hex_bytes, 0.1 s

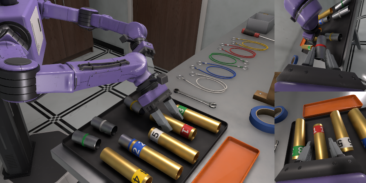R 108 523 600, 57 68 -46, -63 0 -78, 55. L 34 464 787, 19 44 -88, -59 77 26, 35. Camera 553, 0 56 83, 100 0 0

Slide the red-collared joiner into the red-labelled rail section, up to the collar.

8087FF7FF800800800D81800800800800800800BCB
